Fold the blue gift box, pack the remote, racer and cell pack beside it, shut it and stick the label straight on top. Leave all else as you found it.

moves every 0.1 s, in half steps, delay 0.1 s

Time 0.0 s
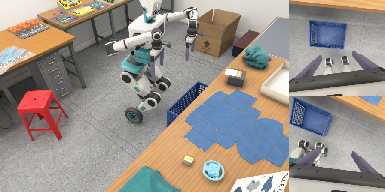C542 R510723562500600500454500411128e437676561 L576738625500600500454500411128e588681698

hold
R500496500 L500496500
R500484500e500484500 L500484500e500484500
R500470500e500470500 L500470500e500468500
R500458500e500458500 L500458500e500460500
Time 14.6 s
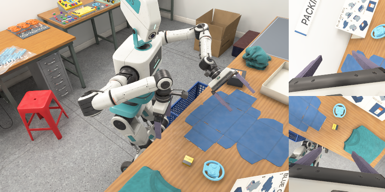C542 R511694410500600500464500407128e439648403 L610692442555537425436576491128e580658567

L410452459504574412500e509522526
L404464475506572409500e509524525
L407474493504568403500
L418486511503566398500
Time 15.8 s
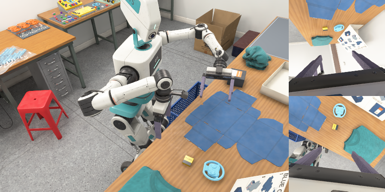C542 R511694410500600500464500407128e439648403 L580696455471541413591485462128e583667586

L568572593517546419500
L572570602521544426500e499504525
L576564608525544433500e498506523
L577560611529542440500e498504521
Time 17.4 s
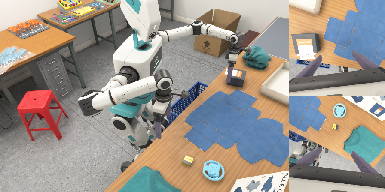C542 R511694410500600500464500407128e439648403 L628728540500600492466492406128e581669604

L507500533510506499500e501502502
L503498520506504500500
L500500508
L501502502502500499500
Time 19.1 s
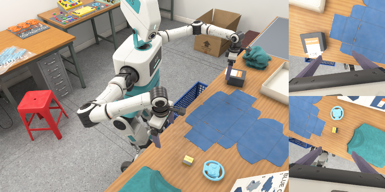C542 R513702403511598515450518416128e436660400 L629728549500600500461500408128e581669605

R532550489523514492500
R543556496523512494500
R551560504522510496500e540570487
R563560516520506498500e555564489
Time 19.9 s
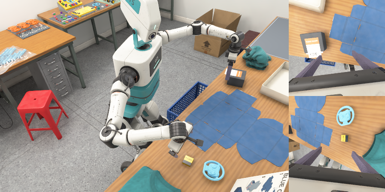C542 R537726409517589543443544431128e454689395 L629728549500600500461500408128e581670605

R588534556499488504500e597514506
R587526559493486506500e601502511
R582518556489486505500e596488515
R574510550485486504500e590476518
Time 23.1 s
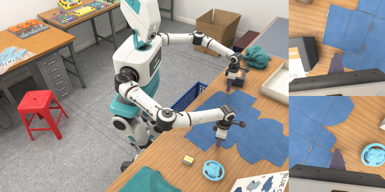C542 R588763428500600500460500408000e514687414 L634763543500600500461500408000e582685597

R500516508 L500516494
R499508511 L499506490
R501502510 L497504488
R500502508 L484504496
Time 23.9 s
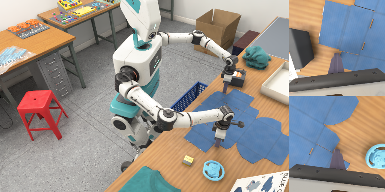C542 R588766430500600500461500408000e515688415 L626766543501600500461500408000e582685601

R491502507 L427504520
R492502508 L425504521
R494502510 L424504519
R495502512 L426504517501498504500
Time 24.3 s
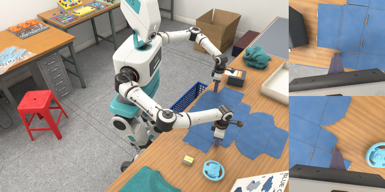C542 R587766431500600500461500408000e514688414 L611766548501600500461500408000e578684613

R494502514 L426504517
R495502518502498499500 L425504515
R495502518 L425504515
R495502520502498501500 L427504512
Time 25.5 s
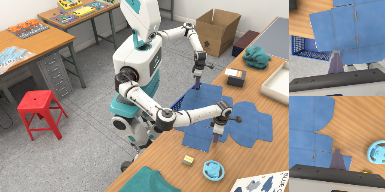C542 R586762435500600500462500408000e514687413 L581762556500600500462500407000e569683629

R505494496 L580494467
R505502496 L588498465
R506502498 L588500465
R504500499 L588500465
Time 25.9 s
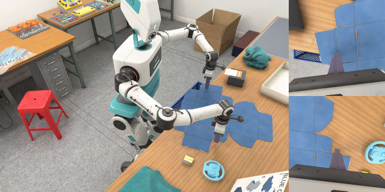C542 R587759434500600500462500408000e514685414 L600760548499600500462500407000e575682620

R503500497 L588500465
R505500496 L590500465
R506500498 L587500463
R508504498 L578504468
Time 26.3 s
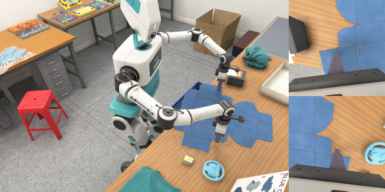C542 R588759433500600500462500408000e515685414 L619760541499600500462499407000e580683606

R509508495 L564508476
R508508498 L543510484
R504506499 L525506491
L512502497
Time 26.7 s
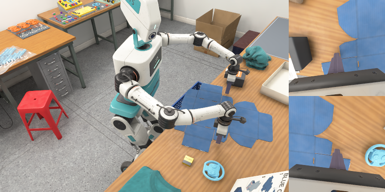C542 R589761433500600500462500408000e516686416 L630761536499600500462499407000e583684593

hold
hold
hold
R507514502 L504516501
R512530507 L509530502
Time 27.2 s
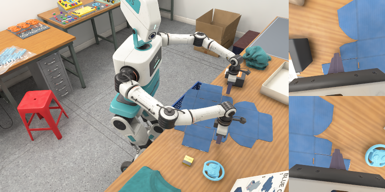C542 R589761433500600500462500408000e516686416 L631761535500600500462500407000e583684592

R511528509 L506528498
R507516510 L500514492
R505506511 L494506487
R504502513 L494504485
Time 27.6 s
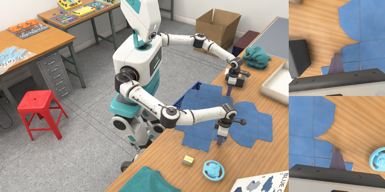C542 R591766434500600500462500408000e519688419 L633766535500600500462500407000e583687590

R503498512 L494500487
R502492506 L496494493
R503482503 L496484495
R504474505 L496476493
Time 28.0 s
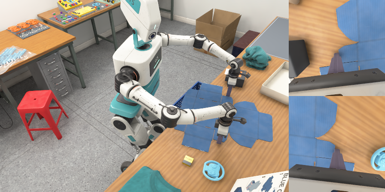C542 R592765436500600500462499408000e519688419 L632766534500600501462501407000e583686590

R505468509 L497468488
R506464513 L494462485
R508460521 L490458480
R509462525 L492462477
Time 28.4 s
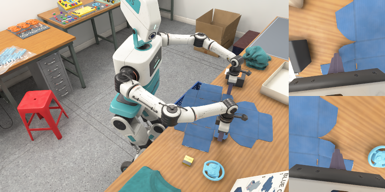C542 R592759436500600499462499408000e520685419 L631759532500600501463501407000e584684590

R499490502 L499490498
R489522476 L510522522
R488546472 L511544526
R496548487 L506548513
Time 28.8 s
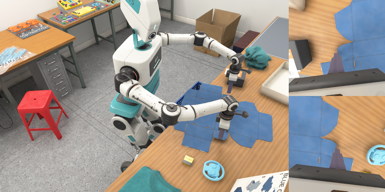C542 R592757436500600500462500408000e519684418 L631757533500600500462500407000e584683590

R502534506 L499534496
R506510515 L494512487
R507486517502500499500 L493486483498500501500
R507468519503500497500 L493468481496500501500
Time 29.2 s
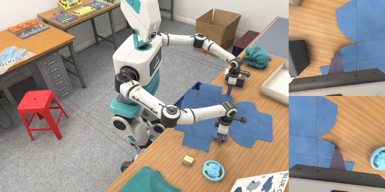C542 R592764436500600500462500408000e519688419 L632764533500600500462500407000e583686590

R511462526505500496500 L489460474494502502500
R513462532508500498500 L486462466492502502500
R515466539510498497500 L483466461491500505500
R519470545509498495500 L481472453491500505500
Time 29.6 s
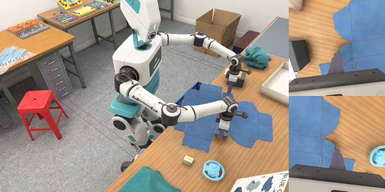C542 R593756439501600502462503408000e520685419 L630757530499600497462497407000e584683589

R521480552509500495500 L477482448491502505500
R523490554507500496500 L479490446493502504500
R523494554510500497500 L479494446490500503500
R521502552510500497500 L479502446490500503500
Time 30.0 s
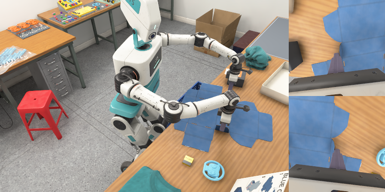C542 R598752450504600508463509408000e523683423 L626752520496600492462491408000e584682585

R520514550509500495500 L480514452491500505500e498508480
R519524547509500495500 L481524453491500505500e498510480
R517534539 L483534461
R514542534 L486540466
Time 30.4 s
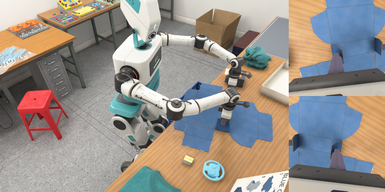C542 R602754461506599515463516409000e526685428 L622754509494599485463484409000e584684581

R510546522 L491546475
R506538513 L494538485
R500484500498500501500 L500484500
R495428489496500501500 L503428512504500499500
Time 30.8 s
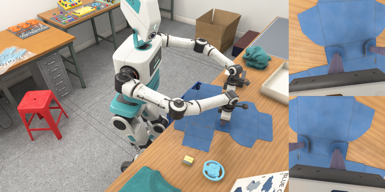C542 R604763466506599516463517409000e529690433 L619763503493599484463483409000e583688576

R487408477494502502500 L508408527505500496500
R476422465494500502500 L507422542506500498500
R460446445493500504500 L511446568508500498500
R445468430491500505500 L510468587510500497500
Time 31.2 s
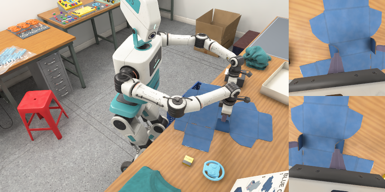C542 R601747461506599512462513408000e527681428 L621747508495599487462486408000e584680581

R436488427493500504500 L505488598510500497500
R431502430493500504500 L499502600508500498500
R424516436493500504500 L491516600506500498500
R419526440495500504500 L484526598506500498500
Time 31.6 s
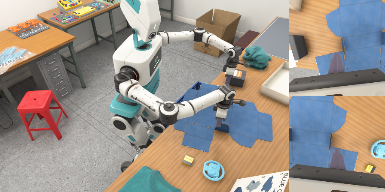C542 R588743446503600506462507408000e516679414 L622743529498600493462493408000e583677597

R417530442497500503500 L482530599506500498500
R418530444497500503500 L481530597506500500500
R420530443495500504500 L481530597504500501500
R422532445 L483532594504500499500
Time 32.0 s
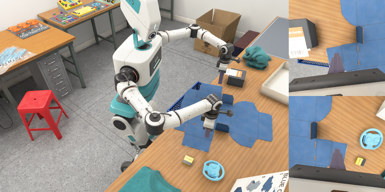C542 R570749433502600502462503408000e499681403 L618749550499600497462497407000e577679615

R436542456499500502500 L484542577504500499500
R452552470499500502500 L488550555
R472542483 L493542533
R487522489 L497524518
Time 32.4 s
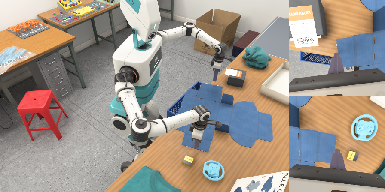C542 R556758423501600501462501408000e485684397 L615758567500600499462499407000e570682628

R495508495 L498508507
hold
hold
R500500500
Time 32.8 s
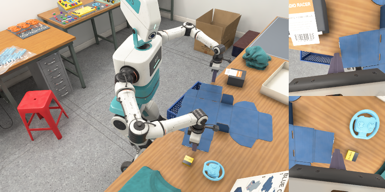C542 R554761422500600500462500408000e483685396 L614761570500600499462499407000e569682629

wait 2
R501516502 L498516501
R502530506 L496532499
R504528507 L495528495e506502492
R505516509e511500503 L495514491
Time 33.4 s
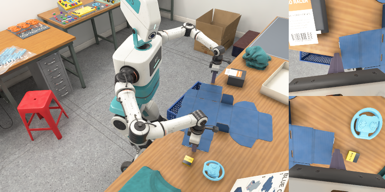C542 R554763422500600500462500408000e484686397 L614763570500600500462499407000e569684629

R503506512 L497504488
R506502515500498500500 L494504485500500500500
R505498509 L495500489
R504490505 L496494493
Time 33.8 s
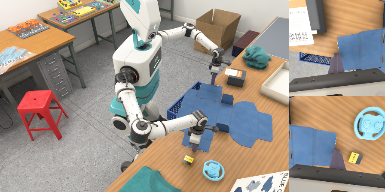C542 R555766424500600500462500407000e486686397 L613766568500600500462500407000e570683628

R502482506 L496484493
R502474508 L498474492
R505468511 L497468488
R508464514 L494464485
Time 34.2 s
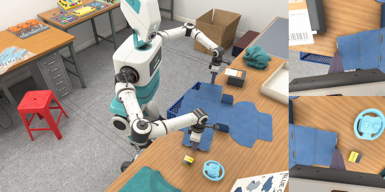C542 R555763425499600499462499407000e486685397 L612763568500600501463501407000e570682628

R509464518 L493464481
R509466525 L492466477
R511470526 L491472474
R506474523 L487474477
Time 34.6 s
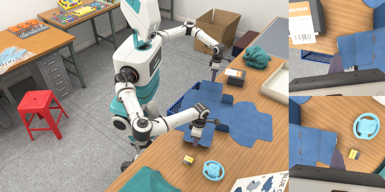C542 R556755427499600499463499407000e488683398 L612755565500600501463501407000e570680627

R485472513 L479472500
R460472505 L466472526
R441480521 L444480528
R435494543 L425494513
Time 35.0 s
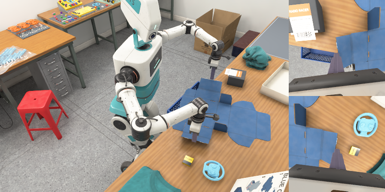C542 R553749429500600500463500407000e485681397 L607750566500600500462500407000e568678630

R440506560 L416506496
R449510568 L415510486
R457518570 L419518479
R467528567 L428528474
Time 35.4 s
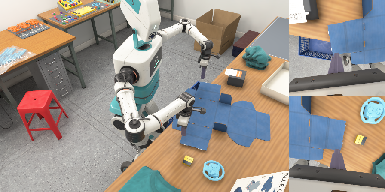C542 R540750441500600500463500407000e480681395 L590750566501600500462500407000e563679636

R483542557 L451542472
R499548542e532518512 L469550471e519512478
R503540526 L483540478
R504522513 L492520488
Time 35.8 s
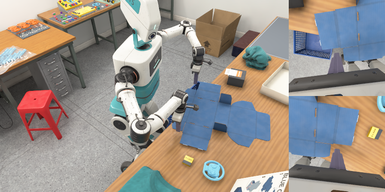C542 R535757453500600500463500407000e486685397 L579757561500600500462500407000e565681634

R502508506 L497508497
hold
hold
hold
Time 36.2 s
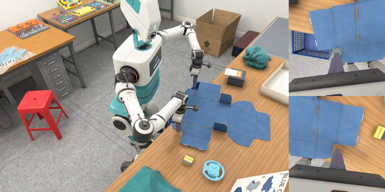C542 R536761456500600500463500407000e488687398 L577761559500600500462500407000e566682632

R489516505 L490516503
R480530510 L480530503
R487528512 L484528500
R499516511 L492516492
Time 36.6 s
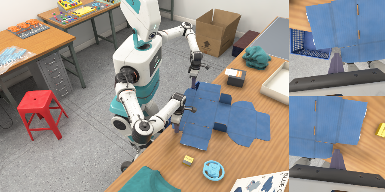C542 R534764457500600500463500407000e487688398 L575764559500600500462500407000e566683633

R505506511 L495506489
R506502513 L495500489
R505498511 L496494493
R502492508 L499490496
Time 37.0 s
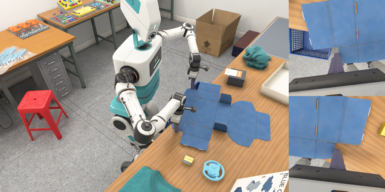C542 R534766459500600499463499407000e489689399 L573766557500600500462500407000e567685631

R502482506 L498482494
R502476508 L496476493
R505470511 L495470491
R506464515 L496464487
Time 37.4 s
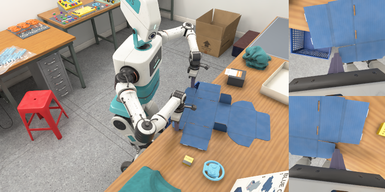C542 R534762459499600499462499407000e490688399 L573762557500600501463501407000e567684631

R510460520 L492460479
R510462520 L490464478
R500490500 L500492500
R491522475 L511522526
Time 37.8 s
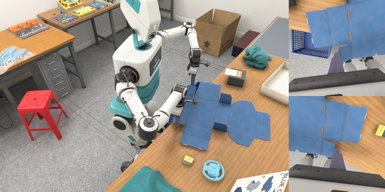C542 R535755462500600499463499407000e494685400 L572755554500600500462500407000e569681628

R489542474 L511542526
R494548487 L503550512
R503534503 L499534496
R508510512 L496510487
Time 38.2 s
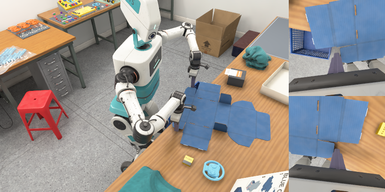C542 R533764458500600500463500407000e488688399 L574764558500600500462500407000e566684632

R507486517502502499500 L494486485498500501500
R507470519503500497500 L491470482496500501500e507484494
R511462526505500496500 L489462474494500502500
R513462532507500496500 L487462468493502504500
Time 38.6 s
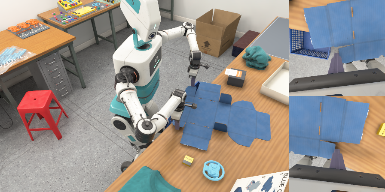C542 R534761461500600500462500407000e491688399 L573761556500600500463499407000e568683630

R517466539509500495500 L483466463491502505500
R519470547511500495500 L482472457490502503500
R521480554511500495500e531496514 L478482450491500505500
R523488552510500497500e536496517 L479486448491500505500
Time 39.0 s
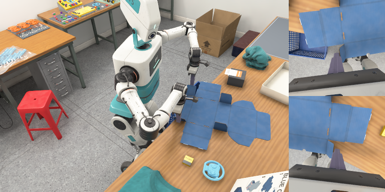C542 R538753469503600506462507408000e495686401 L569753547498600494462493408000e570681627

R523494552510500497500 L479492446490500503500
R521502552509500495500 L479502448490500503500
R520514550509500495500 L480514450491500505500
R519524547509500495500 L481522453491500505500
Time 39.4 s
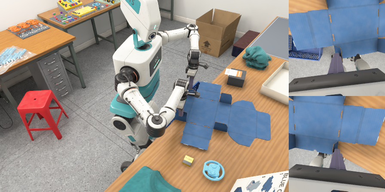C542 R542752480505599513463514408000e503687405 L565752536495599487463486408000e574682620

R515532539 L482532459
R514540534 L486540466e513516472
R511546524 L491546475498500501500
R506536515500502500500 L494538485498498501500
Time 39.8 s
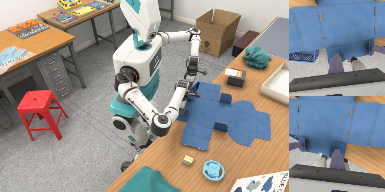C542 R546760489506599516463517409000e508692410 L561760528494599484463483409000e577686613

R498486499499514502500 L498488494501488502500
R492430486497526505500 L501432498501476504500
R490404480493530506500 L504410499502470506500
R488410480494530508500 L506416500502470506540
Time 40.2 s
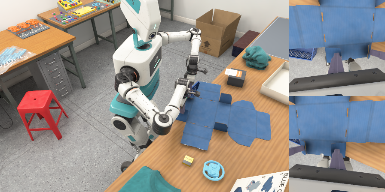C542 R545753488506599513451514414000e510690411 L561754526494598484475483405000e578686611

R484436486496532507500 L513440494500468508540
R478466489495534505500 L517468487500468508540
R478488494497534505500 L522490481499468511540
R477498498497534503500 L525498478497466511540
